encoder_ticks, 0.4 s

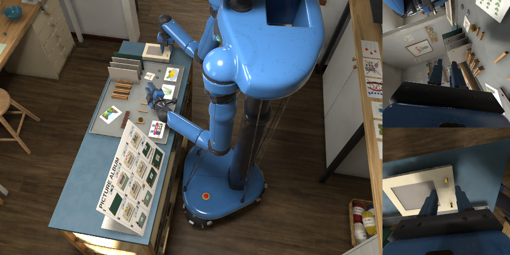R joints 45 9 90 0 -99 -130, 374 -508 45, 0 0 -100, -100 8 0, 43. L joints -35 -11 97 78 -27 -19, 421 -138 150, 48 -86 -15, 35 35 -87, 22. Torso joints 802. Base. Camera 134 967 1510, 3 -54 -84, -100 -7 1
2559,2154,3071,2049,918,564,43,1655,1926,3151,2934,1745,1834,22,802,0,0,2048

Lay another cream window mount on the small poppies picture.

2559,2153,3037,2049,953,564,56,1655,1926,3151,2934,1745,1833,22,802,0,0,2048
